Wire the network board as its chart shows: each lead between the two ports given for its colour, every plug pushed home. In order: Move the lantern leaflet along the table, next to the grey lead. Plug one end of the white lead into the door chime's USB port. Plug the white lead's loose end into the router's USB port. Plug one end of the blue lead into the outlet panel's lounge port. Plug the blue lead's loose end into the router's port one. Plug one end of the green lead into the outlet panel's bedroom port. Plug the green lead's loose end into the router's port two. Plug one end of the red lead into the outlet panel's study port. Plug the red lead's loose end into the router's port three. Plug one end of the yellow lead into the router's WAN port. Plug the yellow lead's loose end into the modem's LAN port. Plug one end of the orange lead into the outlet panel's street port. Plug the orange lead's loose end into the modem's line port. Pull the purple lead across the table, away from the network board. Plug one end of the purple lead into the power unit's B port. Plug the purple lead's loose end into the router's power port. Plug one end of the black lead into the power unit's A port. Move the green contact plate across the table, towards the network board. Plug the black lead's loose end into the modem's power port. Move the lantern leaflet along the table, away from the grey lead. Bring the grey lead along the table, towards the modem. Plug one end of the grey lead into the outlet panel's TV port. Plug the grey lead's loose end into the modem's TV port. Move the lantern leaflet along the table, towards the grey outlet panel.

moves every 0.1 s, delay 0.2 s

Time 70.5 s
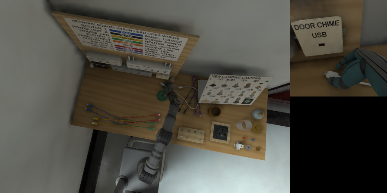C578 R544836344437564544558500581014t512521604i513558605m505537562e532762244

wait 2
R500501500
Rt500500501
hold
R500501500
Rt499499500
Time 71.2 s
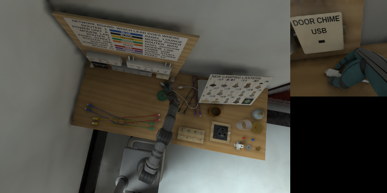C578 R543837344438564544558500581014t513521604i513558605m505537562e532762244

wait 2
Rt499505500i500497501
Ri500496500
Ri500495500
Rt499506500i500493500
hold
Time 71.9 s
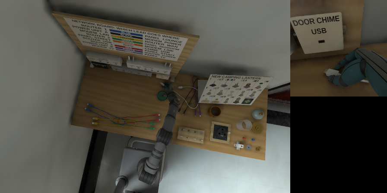C578 R543837344438564545558500581009t514525605i513556606m505537562e532763244

Rt499506500i500494500
Rt500505498i501494498
Rt500512495i502487495m500500498
Rt501519492i503481492m500500497
Rt501520492i503481492
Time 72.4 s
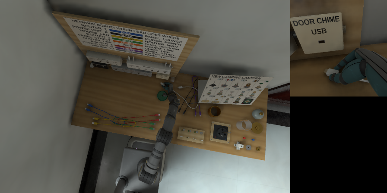C578 R543837344438564545558500581005t514527606i513553607m505537562e532762244

Rm500500497
hold
Rm500500497
hold
hold
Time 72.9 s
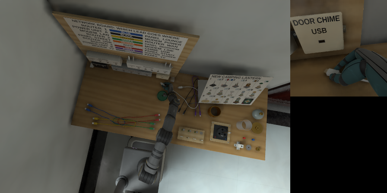C578 R543837344438564545558500581003t514528604i513551605m506537558e532763244

Rm500500498
R500500500
R500498500
R500495500m500500498
R500491500t501516494i503484494
R500488500t500511497i501489497m500501498
R500486500t500509497i501491497
